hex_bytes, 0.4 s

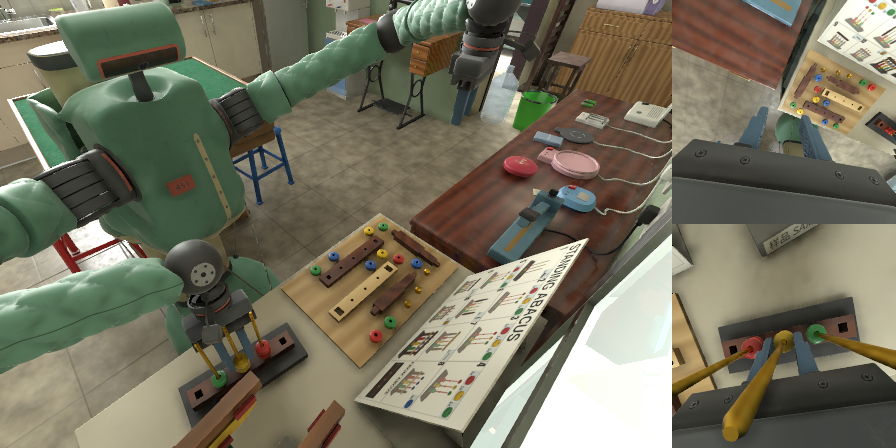R -184 604 257, 22 93 -31, -81 0 -58, 27. L 267 310 651, 0 100 0, -58 0 -81, 44. Camera 675, 0 70 71, 100 0 0

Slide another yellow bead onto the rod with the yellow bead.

7F98088078008008009EE801801800800800800999
